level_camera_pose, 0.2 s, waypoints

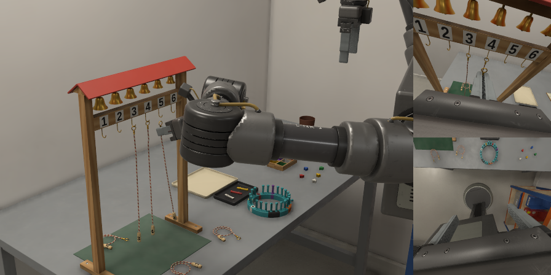R 357 297 1345, 0 100 0, 42 0 91, 110. L -108 476 1264, -72 39 58, 63 0 78, 3. Base. Camera 835, 0 36 93, 100 0 0
R589574586500600500542500591110 L473619566428539558563500578003 B500500500

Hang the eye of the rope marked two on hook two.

L470619562428538558563500578000
